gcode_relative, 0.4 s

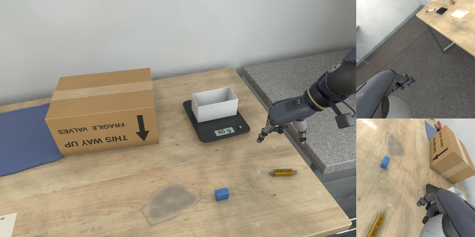R 236 -536 91, -8 -8 -99, 92 -38 -4, 62, tips 15 -5 124, 15 99 125, 6 43 75, -10 40 66, -21 39 60. L 437 -65 281, 0 0 -100, -100 0 0, 96, tips 15 12 123, 21 -106 124, 4 -106 125, -13 -107 122, -28 -104 102. Camera 590 -92 619, -14 -75 -65, -97 23 -5

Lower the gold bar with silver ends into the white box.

T1 G91 G1 X-0.7 Y38.5 Z-16.4 A-3.0 B-1.5 C8.2 S61.1
T2 G91 G1 X0.0 Y0.1 Z0.0
